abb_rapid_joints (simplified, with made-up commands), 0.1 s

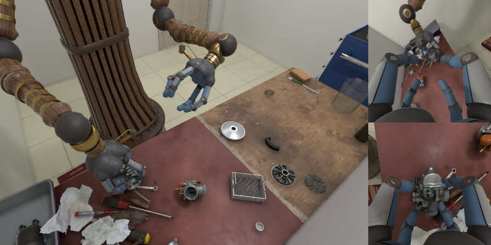R joints 68 35 -78 80 46 -74 59, 695 -383 37, 21 23 -95, 60 -80 -6, 59, tips 0 -41 177, 51 4 177, -1 37 177, -28 0 173. L joints -16 20 9 81 61 -88 13, 681 -118 225, 0 -91 -42, -100 0 1, 82, tips 0 51 179, 51 0 179, 0 -51 179, -50 0 179. Torso joints 486. Camera 1069 -501 711, -45 50 -74, 72 70 3
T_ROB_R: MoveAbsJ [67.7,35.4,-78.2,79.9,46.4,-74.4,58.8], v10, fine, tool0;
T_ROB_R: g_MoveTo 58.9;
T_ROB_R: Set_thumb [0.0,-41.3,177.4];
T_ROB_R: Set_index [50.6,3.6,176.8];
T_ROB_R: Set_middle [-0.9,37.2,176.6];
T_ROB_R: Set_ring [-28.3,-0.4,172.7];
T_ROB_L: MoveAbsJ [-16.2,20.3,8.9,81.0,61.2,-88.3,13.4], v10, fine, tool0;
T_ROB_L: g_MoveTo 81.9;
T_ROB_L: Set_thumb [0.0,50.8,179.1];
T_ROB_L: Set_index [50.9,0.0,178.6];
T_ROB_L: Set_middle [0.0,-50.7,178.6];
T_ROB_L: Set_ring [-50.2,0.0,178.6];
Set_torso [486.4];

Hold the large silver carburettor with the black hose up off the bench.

T_ROB_R: MoveAbsJ [67.7,35.4,-78.2,80.1,46.4,-74.6,58.9], v10, fine, tool0;
T_ROB_R: g_MoveTo 44.1;
T_ROB_R: Set_thumb [0.0,-17.0,166.2];
T_ROB_R: Set_index [20.6,-3.4,165.8];
T_ROB_R: Set_middle [0.3,5.8,159.2];
T_ROB_R: Set_ring [-9.7,0.7,162.9];
T_ROB_L: g_MoveTo 82.0;
T_ROB_L: Set_index [51.2,0.0,178.7];
T_ROB_L: Set_middle [0.0,-50.3,178.7];
T_ROB_L: Set_ring [-50.6,0.0,178.7];
